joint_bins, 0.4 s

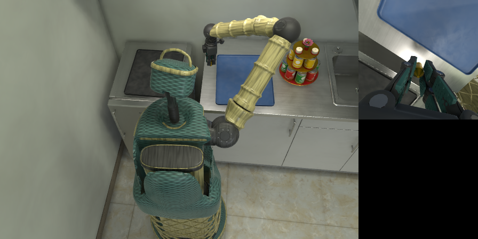R joints 139 32 38 116 -57 -58 130, 656 -150 147, 0 1 -100, -97 -25 0, 18. Torso joints 654. Base. Camera -721 -163 1602, 54 10 -83, 7 -99 -8

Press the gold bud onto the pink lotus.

145 156 114 123 127 108 106 1 128 128 128 128
